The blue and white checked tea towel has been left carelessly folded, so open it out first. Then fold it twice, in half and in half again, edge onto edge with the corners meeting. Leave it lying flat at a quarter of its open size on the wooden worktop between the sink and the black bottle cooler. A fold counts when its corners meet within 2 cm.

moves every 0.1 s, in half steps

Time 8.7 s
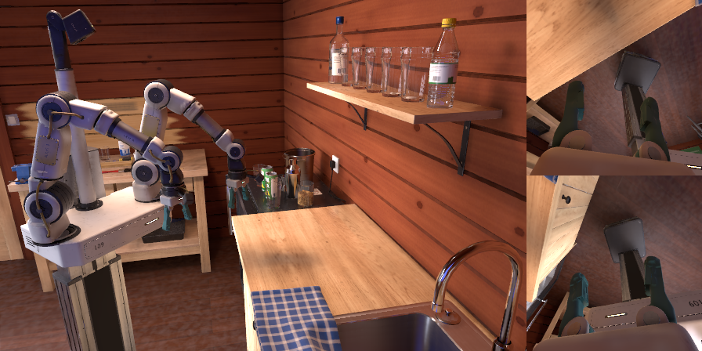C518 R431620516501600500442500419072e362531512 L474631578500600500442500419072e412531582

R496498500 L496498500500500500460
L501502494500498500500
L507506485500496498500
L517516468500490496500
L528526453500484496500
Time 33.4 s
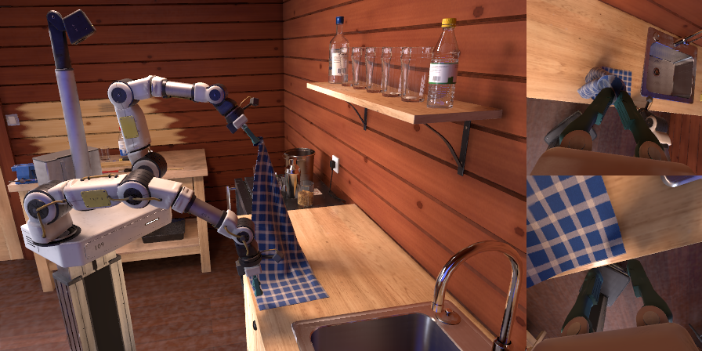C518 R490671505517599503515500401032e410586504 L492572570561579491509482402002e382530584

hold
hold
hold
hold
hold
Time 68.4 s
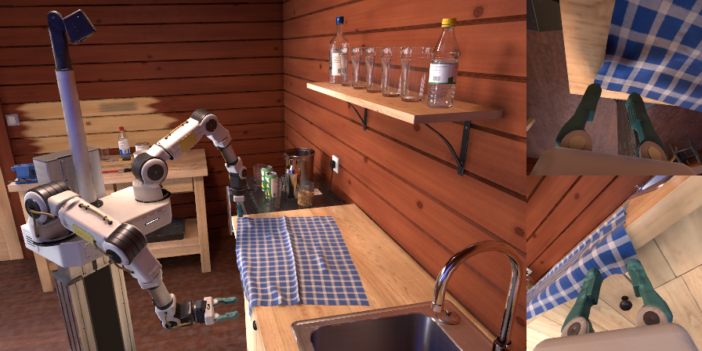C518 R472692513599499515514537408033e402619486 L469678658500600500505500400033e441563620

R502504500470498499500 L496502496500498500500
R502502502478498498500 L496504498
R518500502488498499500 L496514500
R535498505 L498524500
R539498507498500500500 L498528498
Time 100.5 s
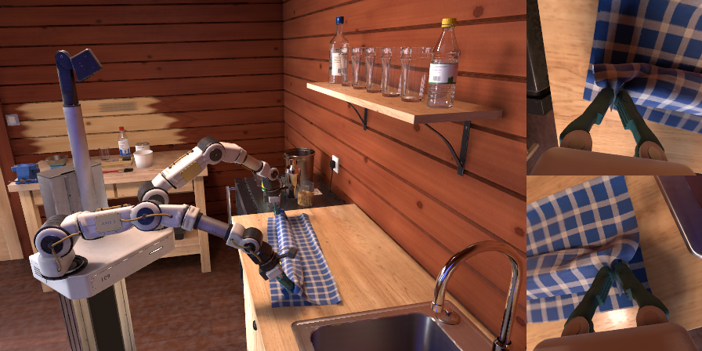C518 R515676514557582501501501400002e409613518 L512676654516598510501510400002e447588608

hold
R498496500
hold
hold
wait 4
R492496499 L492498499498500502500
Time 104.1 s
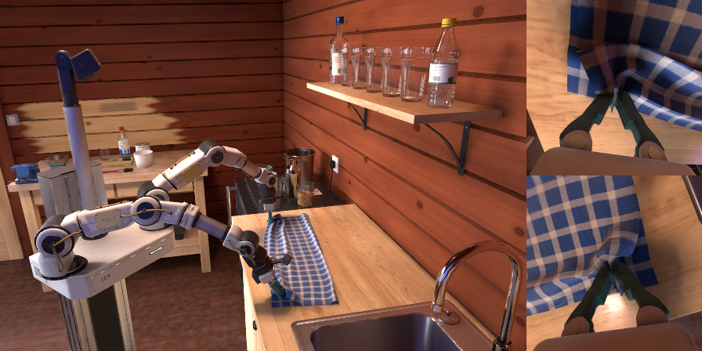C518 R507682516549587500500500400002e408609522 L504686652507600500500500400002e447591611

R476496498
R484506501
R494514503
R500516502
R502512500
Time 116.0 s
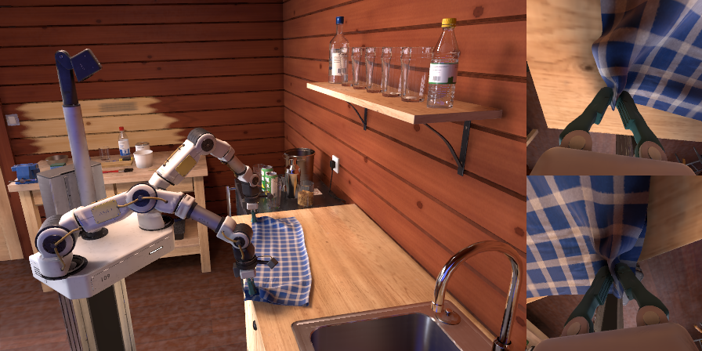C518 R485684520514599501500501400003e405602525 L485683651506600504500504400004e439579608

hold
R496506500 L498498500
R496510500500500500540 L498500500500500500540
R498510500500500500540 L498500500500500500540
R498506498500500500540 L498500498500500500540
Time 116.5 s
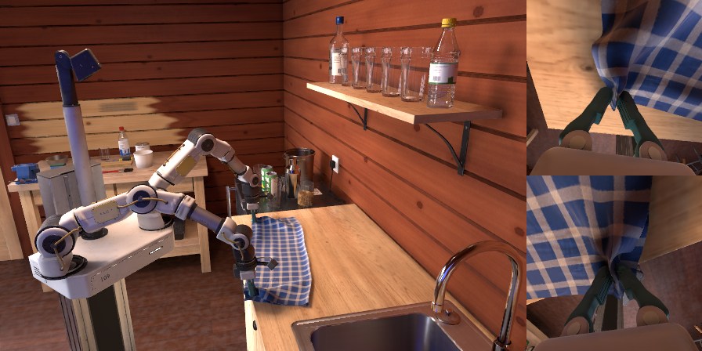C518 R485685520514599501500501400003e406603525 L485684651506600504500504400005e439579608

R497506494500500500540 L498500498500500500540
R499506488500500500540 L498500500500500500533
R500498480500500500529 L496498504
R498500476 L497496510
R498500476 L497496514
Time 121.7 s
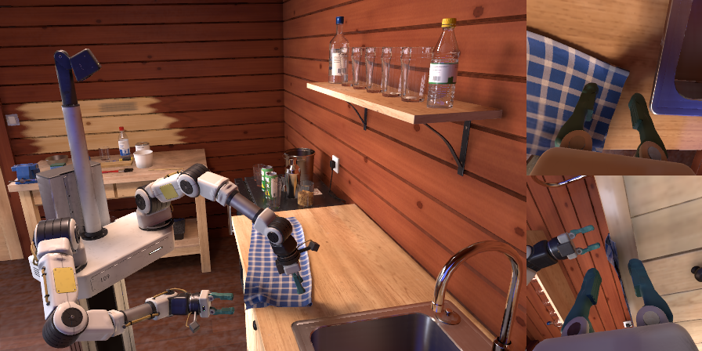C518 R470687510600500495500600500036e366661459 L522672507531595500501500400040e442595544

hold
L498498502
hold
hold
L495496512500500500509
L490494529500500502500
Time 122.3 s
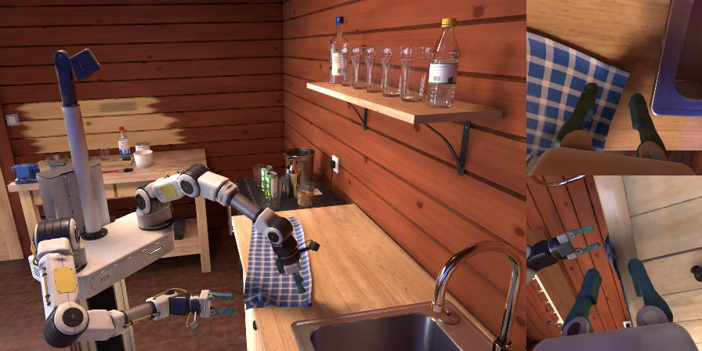C518 R470687510600500495500600500036e366661459 L522672508531595500501500400040e442595545

L485490556
L481486576500502504500
L475484599501502506500
L472486615501500508500
L470488621501500510500
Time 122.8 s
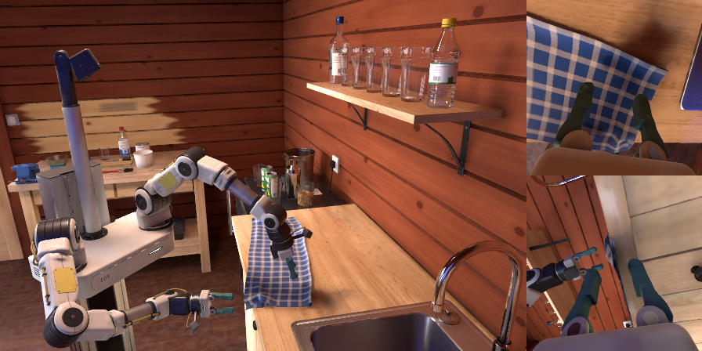C518 R470687510600500495500600500036e366661459 L518670527528596499500499400049e439582554

L468490621501500510500
L468494621501500510500
L469496623503500510500
L469496623503500508500
L468496621501500508500
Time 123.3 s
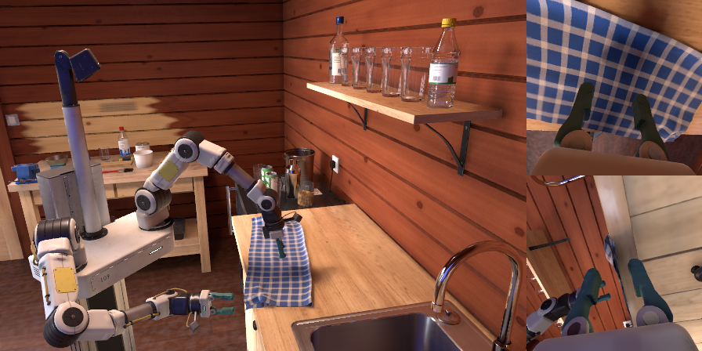C518 R470687510600500495500600500036e366661459 L510669557521598500499500400049e436572568

L468496621501500510500
L467496623501500510500
L469496623501502508500
L468496621501502508500
L468496621501500510500
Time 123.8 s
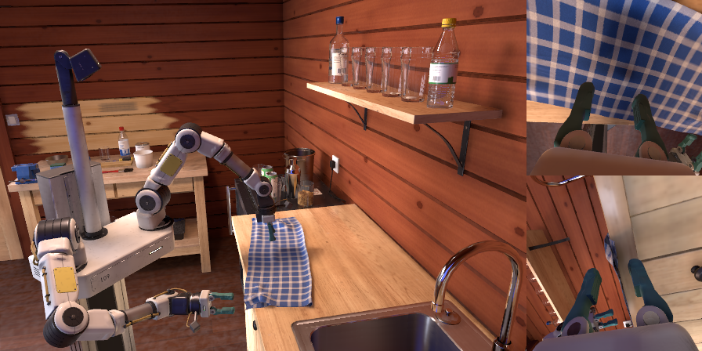C518 R470687510600500495500600500036e366661459 L503668587514599499498500400049e433568581

L466496621501500510500
L468496621501500508500
L468498619501500508500
L468502619503500508500
L468508619503500508500
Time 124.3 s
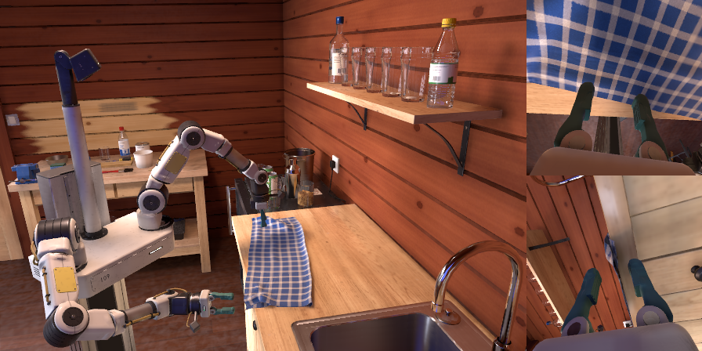C518 R470687510600500495500600500036e366661459 L496668613507600499498499400049e434569592

L470516619501500506500
L472524613501500506500
L475526601501500506500
L477524586502500504500
L483518564502500504500
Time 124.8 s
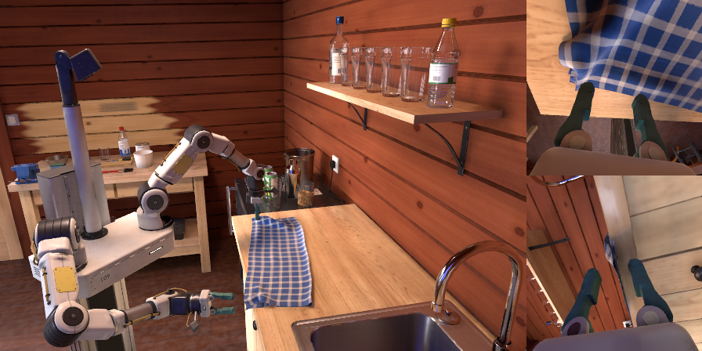C518 R470687511600500495500600500036e366661459 L489673641501600499498499400049e438575604

L488512541
L494504519
L497500506
hold
hold
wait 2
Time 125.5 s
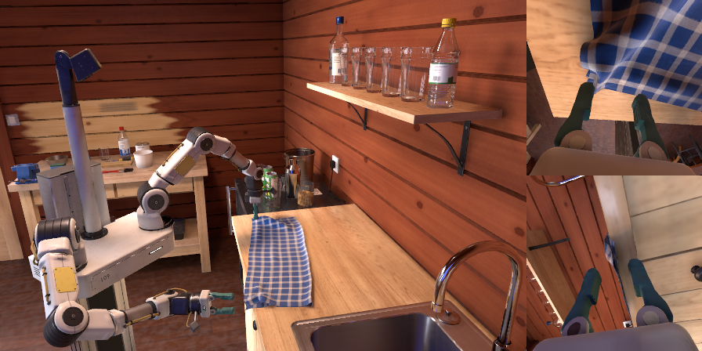C518 R470687510600500495500600500036e366661459 L488676648500600500498500400049e439578606

L496498496
hold
hold
hold
L493504509500498500480
L489510517498496500500
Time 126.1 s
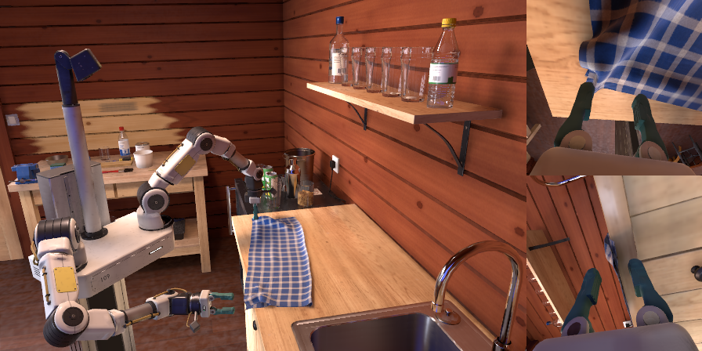C518 R470687510600500495500600500036e366661459 L487676648500600500498500400049e439578606

L488518521498496500500
L488522519
L491528513
L494528505
L498526500
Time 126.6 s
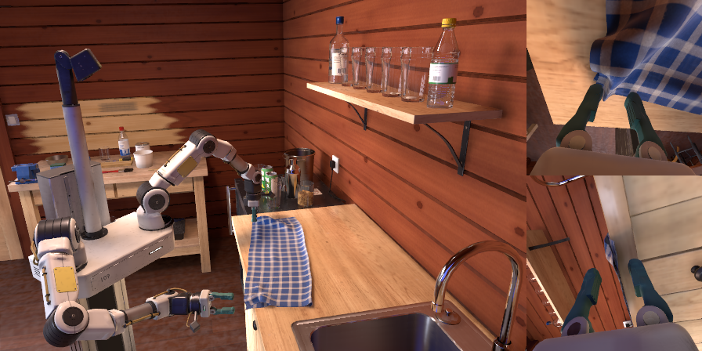C518 R470687510600500495500600500036e366661459 L485682652500600499500499400029e441581610

L498518500
L498512500
L498508500500500500511
hold
L496500504500500500522
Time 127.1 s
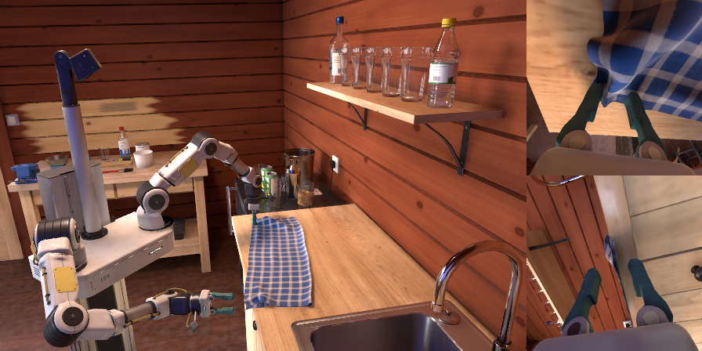C518 R470687510600500495500600500036e366661459 L485686652500600499500499400029e442583611

L497500508
L497500512500500498515
L497500514
L497500514
L497500510
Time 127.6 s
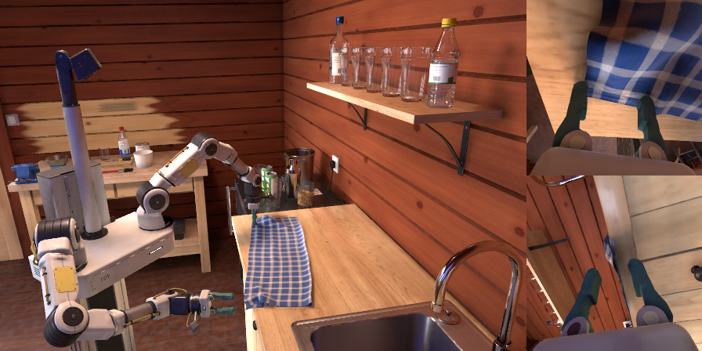C518 R470687510600500495500600500036e366661459 L485686655500600499500499400063e442584613

L499500508
hold
L498498502
L496488500
L496476498
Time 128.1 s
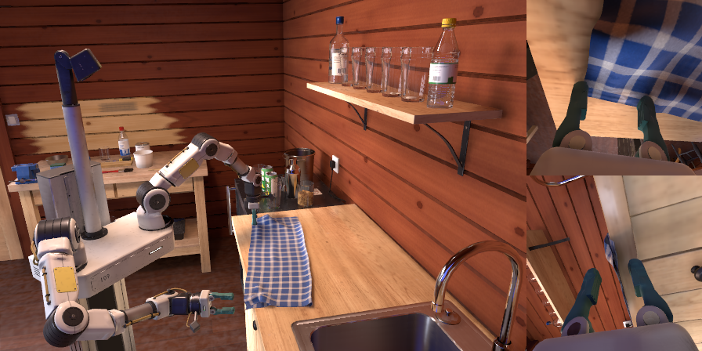C518 R470687510600500495500600500036e366661459 L485686656500600499500499400063e442584613

L497454492
L497442488
L497454490
hold
L498496500
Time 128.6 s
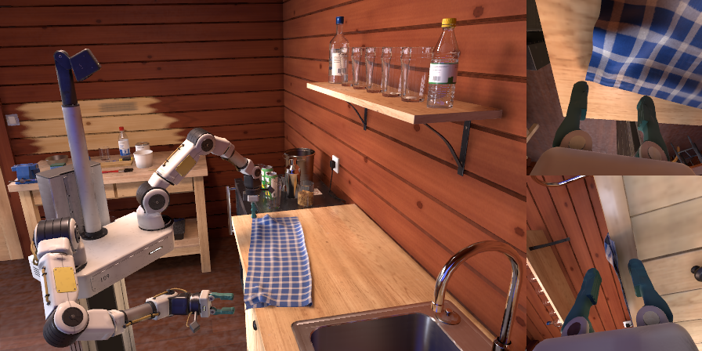C518 R470687510600500495500600500036e366661459 L485676655501600500500500400063e439579610

hold
hold
L496498498501498492500
L494498501501498484500
L492498501502498472500
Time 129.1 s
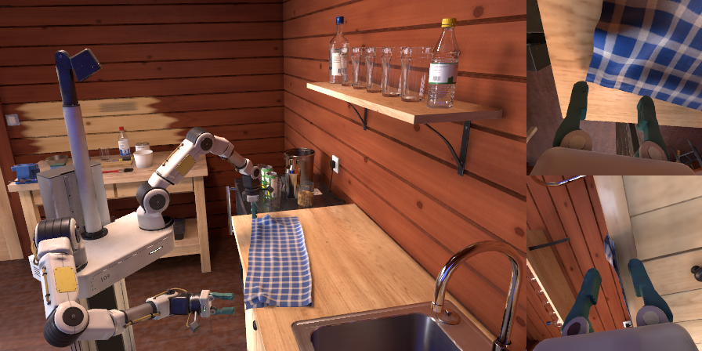C518 R470687510600500495500600500036e366661459 L485677655505600500501500400063e437578610

L492500501501498462500
L492498501502496458500
L492498503502496458500
L490498503502496458500
L490498503500498456500
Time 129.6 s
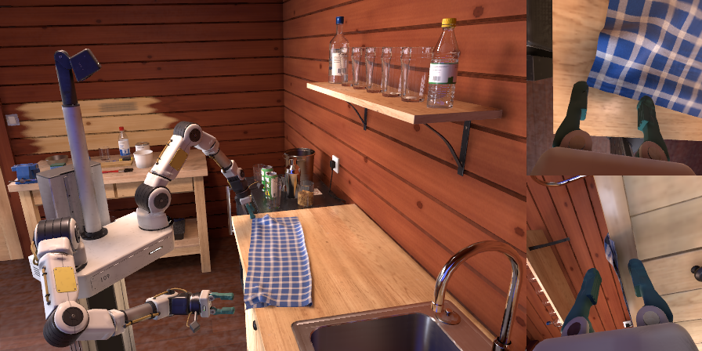C518 R470687510600500495500600500036e366661459 L484677655534594502503501400063e424572617

L488500501500498456500
L490498501500496458500
L490496503501496466500
L494492503499498470500e411540558
R498498498 L496492500500500474500e447528533
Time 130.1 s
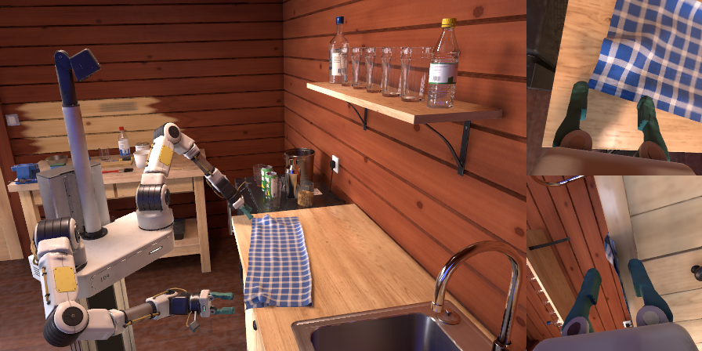C518 R470687511600500495500600500036e366661459 L482677656564577505507501400063e400578634

L496496498500500476500e475514514
L496496500502498478500e494506505
L496498502502498480500
L496496502503498486500e508500499
hold
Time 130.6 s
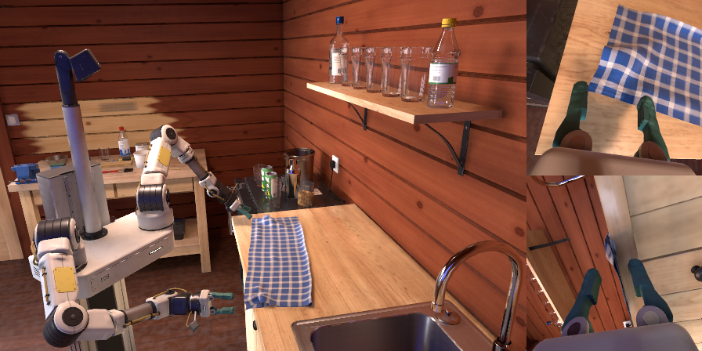C518 R470687510600500495500600500036e366661459 L481677656575566506508500400063e398580635

hold
hold
L498498498499500494500
L498498498501500486500e508504501
L496500496500498478500e526502498
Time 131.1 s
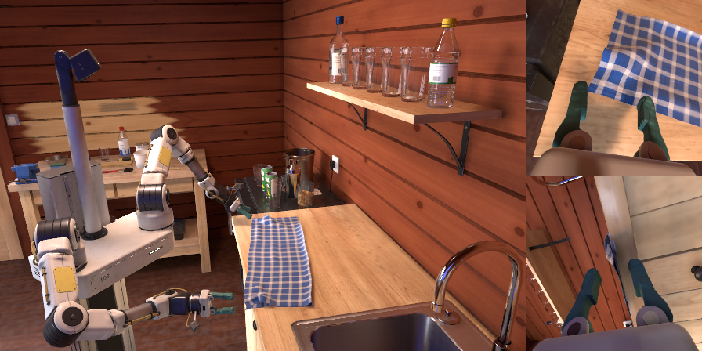C518 R470687510600500495500600500036e366661459 L481677656579561506508500400063e399580635

L494498497501498470500e551498491
L494496497503496466500e573500488
L494496499503496468500e579508485
L494496501502498478500
L496494502501500488500
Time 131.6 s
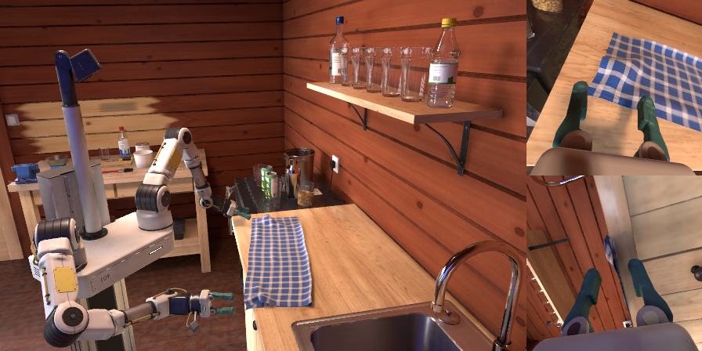C518 R470687510600500495500600500036e366661459 L480677655591541509510500401063e413581633

hold
hold
hold
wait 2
L504504482498500504500e525494486
L511510461499500510500e547488468
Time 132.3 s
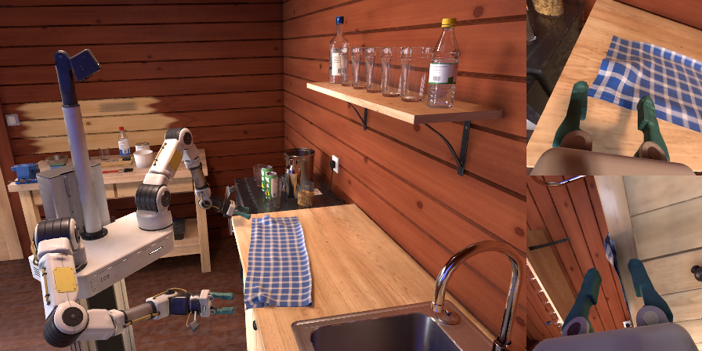C518 R470687510600500495500600500036e366661459 L480676655591540509510499401063e414581633

L518518434499500516500e572482446
L521524420500498520500e580482431
L519522424500498518500e572488431
L513516443499498514500e552492447
L505508469e525496470
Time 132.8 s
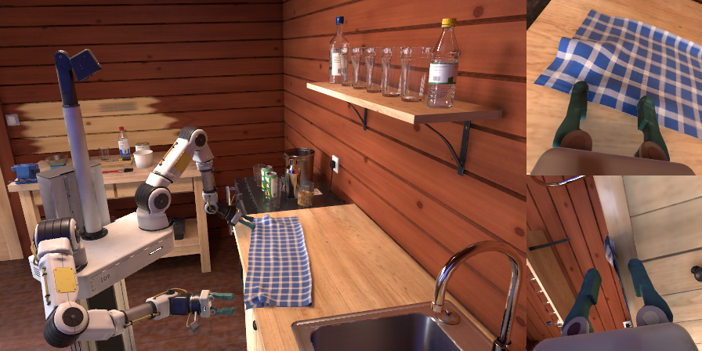C518 R470687510600500495500600500036e366661459 L485682639585552509511500401063e430578619

Le509498489
hold
hold
hold
L498496500501502508486
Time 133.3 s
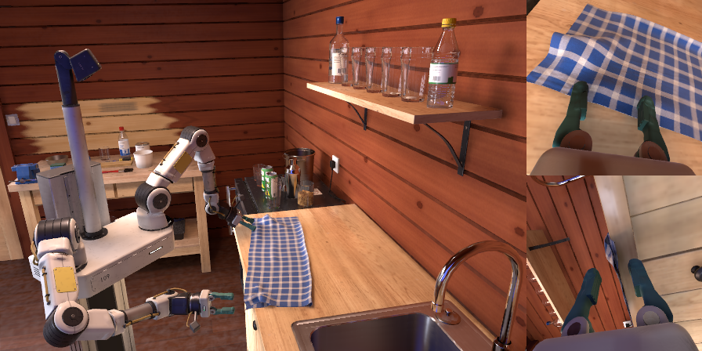C518 R470687510600500495500600500036e366661459 L485682637584553509511500401063e431578618

L498496504499502516500
L499492508498504526500
L497492512499504534500
L497490512499504538500
L497490512498504540500
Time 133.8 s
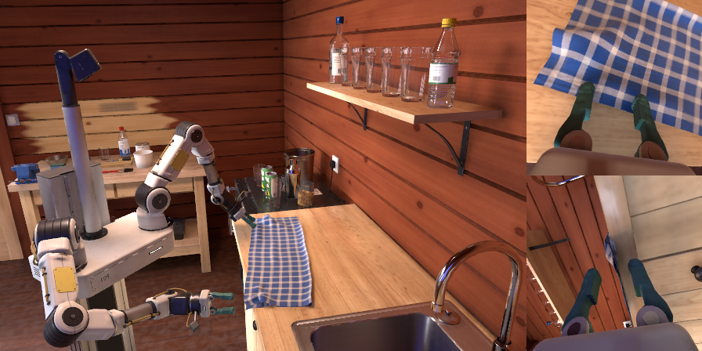C518 R470687510600500495500600500036e366661459 L485681639571570506508501400049e428573613

L497492512498506540500
L497492516500506540500
L499496516499504538500
L503498512499504538500
L503504506500504540500
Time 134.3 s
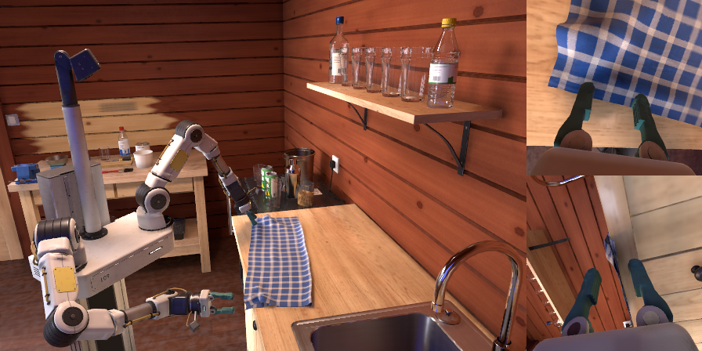C518 R470687510600500495500600500036e366661459 L486680643541591502503501400049e429571609

L503504506500504542500
L501504506500504542500
L499504506500504540500
L499504506499504534500
L498504504500502524500
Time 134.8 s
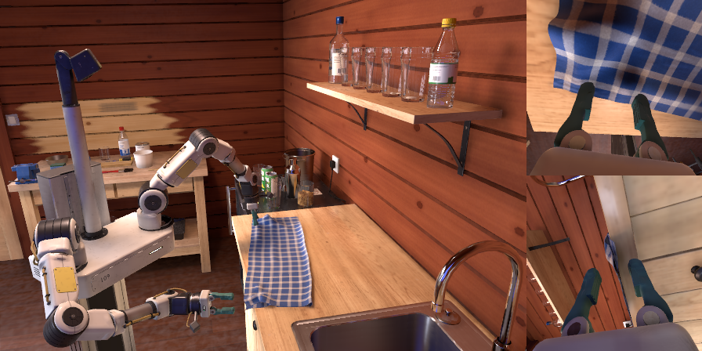C518 R470687510600500495500600500036e366661459 L487681645513599500499500400049e442578599

L498510502499502514500
L496516500
L496518500500500500500
L498516498
L498510498
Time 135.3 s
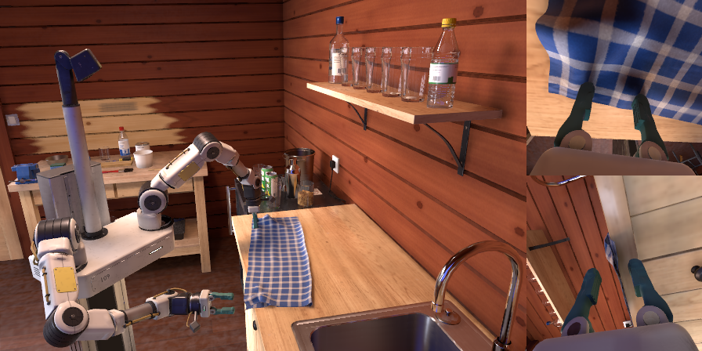C518 R470687510600500495500600500036e366661459 L487686645507600500499500400049e446582599

L498504498500500500460
L498502498500500500490
L498504496500500500490
L497504490500500500490
L497504484500500500490
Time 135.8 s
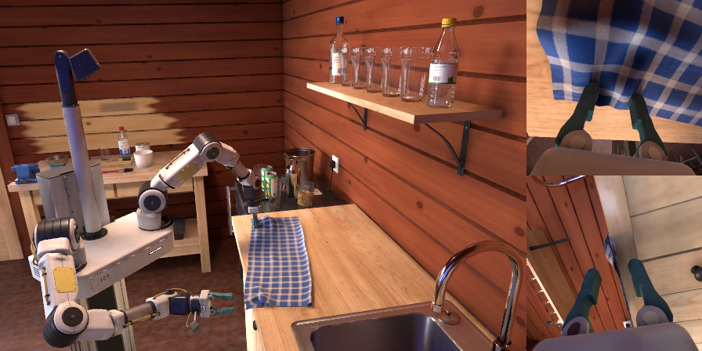C518 R470687510600500495500600500036e366661459 L487686644507600500499500400039e446582599

L496504478500500500490
L496504474500500500490
L496504478500500500490
L497504486500500500490
L497502492500500500490
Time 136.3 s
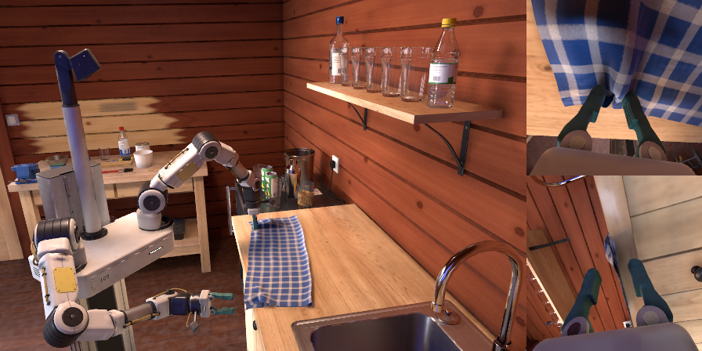C518 R470687510600500495500600500036e366661459 L487686640507600500499501400021e445581597

L498498496500500500490
L500486496500500500491
L501468494500500500494
L503448490500500498495
L505438486
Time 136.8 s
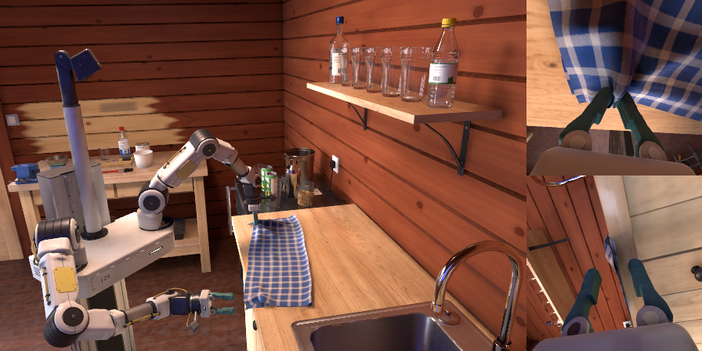C518 R470687510600500495500600500036e366661459 L488679639507600501499501400005e443578594

L507436483
L507444483
L503466490
L502486496
hold
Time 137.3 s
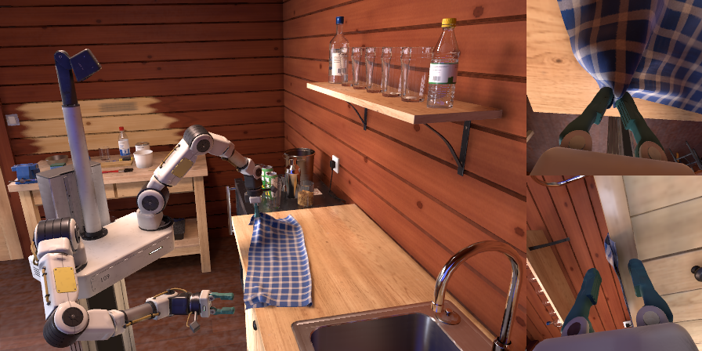C518 R470687510600500495500600500036e366661459 L490670636507600500499501400005e439573591

hold
hold
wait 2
L496498500508500501500
L496500500516500501500
L494502499528500500500
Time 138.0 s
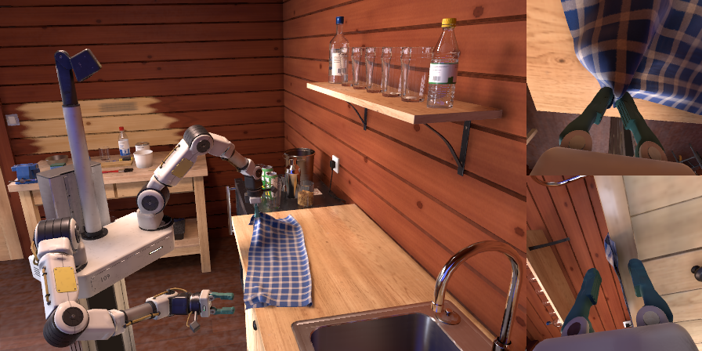C518 R470687510600500495500600500036e366661459 L489671636507600505499505400005e439573589

L494502499536500499500
L494502501540500499500
L494502501540500499500
L494504501540500499500
L492506501540500500500
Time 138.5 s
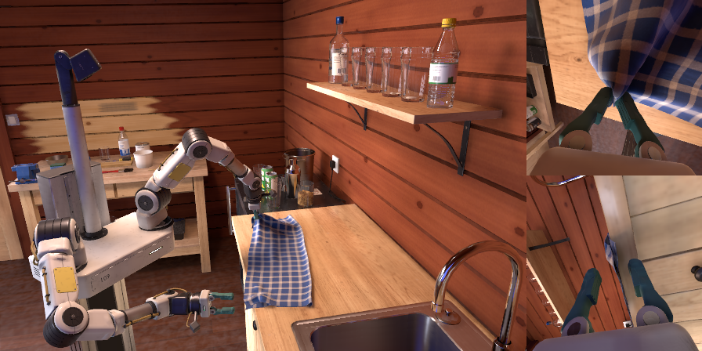C518 R470687510600500495500600500036e366661459 L488672636507593536499536407004e440574576

L492510501542500500500
L494512501542500498500
L494512503542500498490
L494512503540500499500
L494510501534500499500
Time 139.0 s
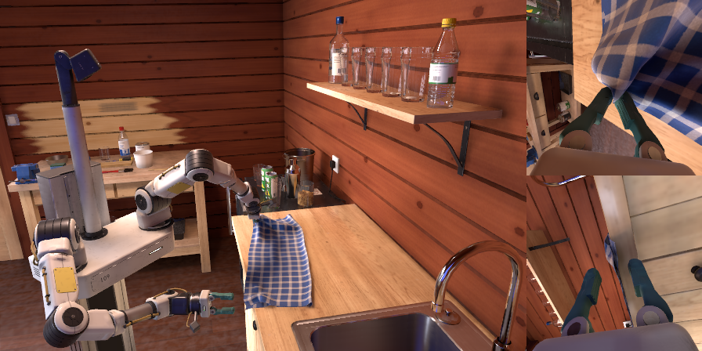C518 R470687510600500495500600500036e366661459 L488675637507577563499563422004e445589554

L494506501526500500500
hold
L496500500506500499500
hold
hold
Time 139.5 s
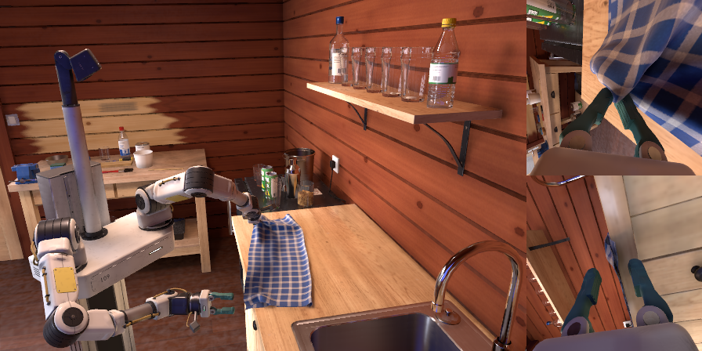C518 R470687510600500495500600500036e366661459 L487676637508567574499574433003e445597546

hold
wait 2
L498502496492500501500
L497504490484500499500
L496506482472500500500
L498508476464500501500
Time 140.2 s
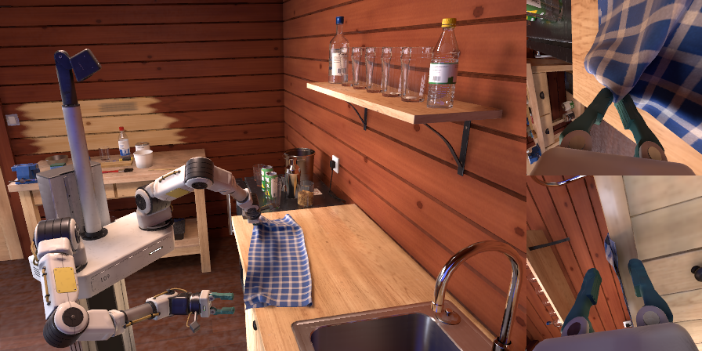C518 R470687510600500495500600500036e366661459 L487677635507574567499567426003e445591551

L498510474458500502500
L498512476458500500500
L498512478458502500500
L498512480458502500500
L498512482458500502500
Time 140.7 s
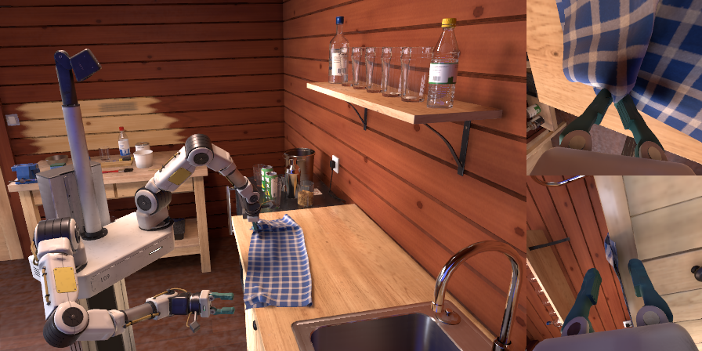C518 R470687510600500495500600500036e366661459 L487681629507592539498539408002e443578571

L499510484458500502500
L497510486458500500500
L497510488458500500500
L497508492464500499500
L497504494474500500500
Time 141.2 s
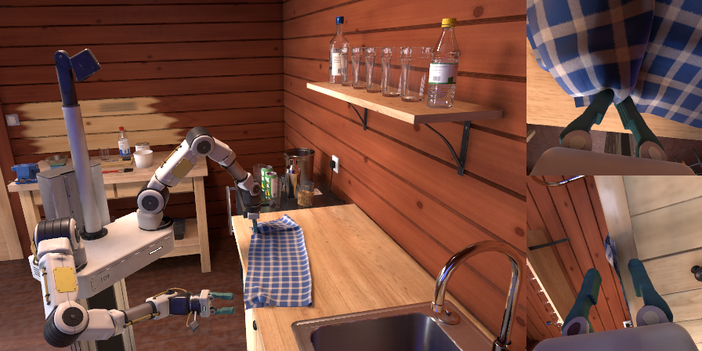C518 R470687510600500495500600500036e366661459 L487683627507600504499504400002e441575590

L497502494486500499500
hold
L496502498498500500500
hold
hold
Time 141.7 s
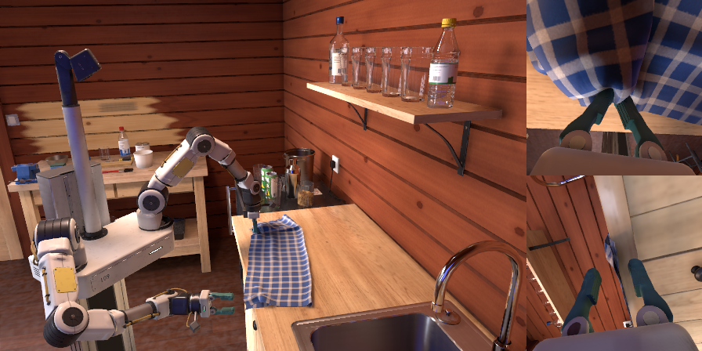C518 R470687510600500495500600500036e366661459 L487684626507600500499500400002e441575593

L495496507
L493488517498500502500
L493486535
L496486551
L497494556
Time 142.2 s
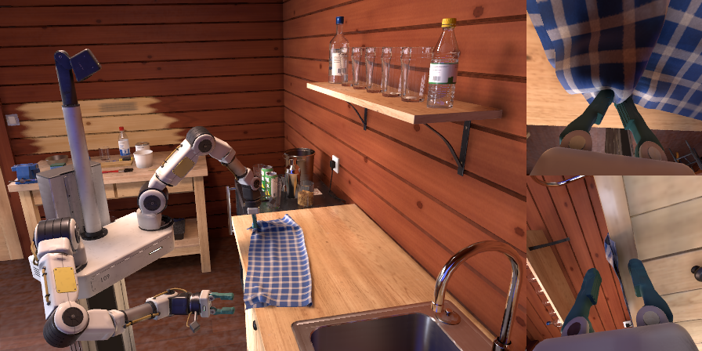C518 R470687510600500495500600500036e366661459 L487681634506600499499499400002e440575595

L499502554
L500508542
L498508528502500498540
L497504512502500498540
L496502504500500500540
